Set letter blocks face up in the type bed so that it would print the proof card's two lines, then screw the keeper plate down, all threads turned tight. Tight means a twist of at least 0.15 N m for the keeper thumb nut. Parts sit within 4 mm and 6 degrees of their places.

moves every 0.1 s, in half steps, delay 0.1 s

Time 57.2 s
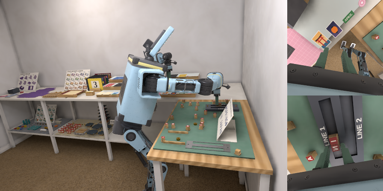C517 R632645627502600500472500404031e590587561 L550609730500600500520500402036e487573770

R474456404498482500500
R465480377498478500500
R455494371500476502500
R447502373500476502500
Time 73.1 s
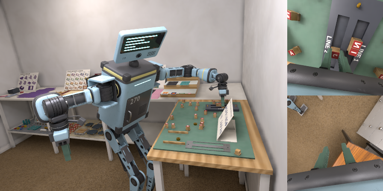C517 R412609423500600500535500406036e370573485 L638649615498599489528511595019e586585676

L500510500519500495500
L500510500514500497500
hold
hold
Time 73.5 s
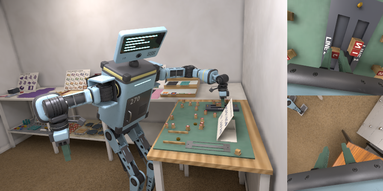C517 R412609423500600500535500406036e370573485 L638650614501600500529500596019e587585672

hold
L500502502500500500512
hold
hold
hold
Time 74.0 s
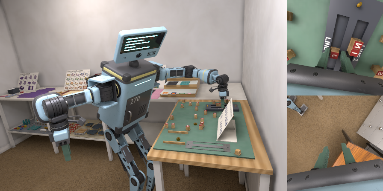C517 R412609423500600500535500406036e370573485 L638651615501600500529500596031e587585673

hold
L500496500
L500476498
L497440497500502500500
L478428477500520500505
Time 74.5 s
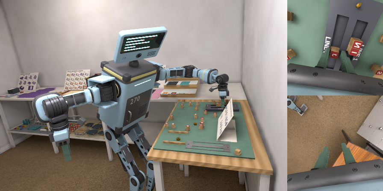C517 R412609423500600500535500406036e370573485 L638647614501600499529500596031e587584673

L446446441502552500500
L420470411502576500500
L411488399502584500500
L408500397502586501500e519502446
